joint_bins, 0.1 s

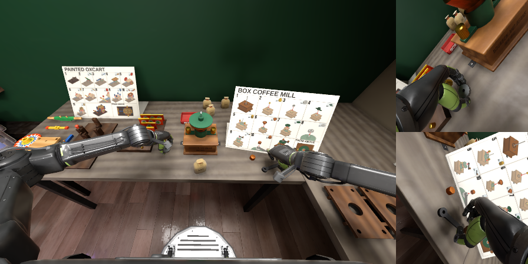R joints 88 81 -117 127 -152 50 -132, 409 -349 29, 10 -30 -95, 94 33 0, 16, tips 18 25 107, 17 68 108, 6 44 74, -10 40 66, -21 39 60. L joints 68 50 -87 108 43 -55 51, 500 162 16, 0 1 -100, -94 34 1, 38, tips 15 -21 124, 24 -73 125, 6 -74 125, -10 -42 56, -22 -41 51. Torso joints 369. Base. Head 0 47. Camera 102 -1 558, 69 0 -73, 0 -100 0

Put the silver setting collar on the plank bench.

128 128 128 128 128 128 128 42 128 128 128 128 128 128 128 128 128 128 128 128 128 128 128 128 128 128 128 128 128 128 126 128 128 128 128 128 128 128 128 128 128 128 130 128 129 129 128 128 128 128 128 128
